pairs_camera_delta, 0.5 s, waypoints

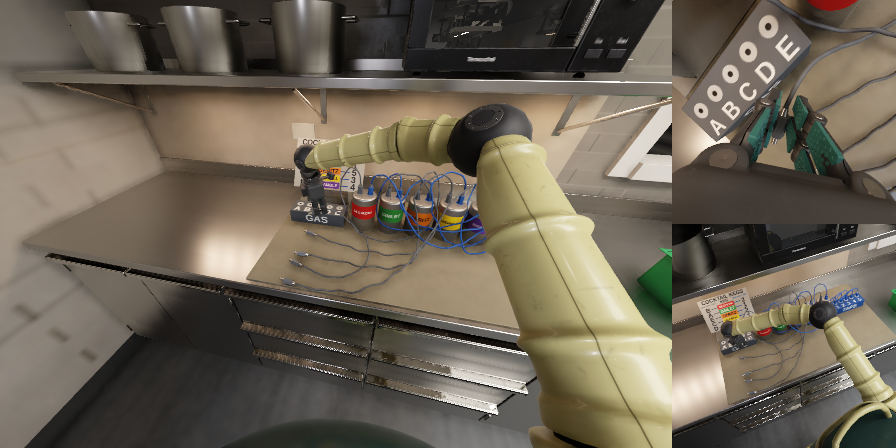R -63 -60 882, 11 64 76, 29 71 -64, 18. Base. Camera 603, 0 -80 -60

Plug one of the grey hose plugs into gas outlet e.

position x=+8 y=-8 z=-13 rotation rx=+8.2 ry=-10.8 rz=-16.5 grip=-18 | base forward=+0 left=+0 turn_left=+0.0
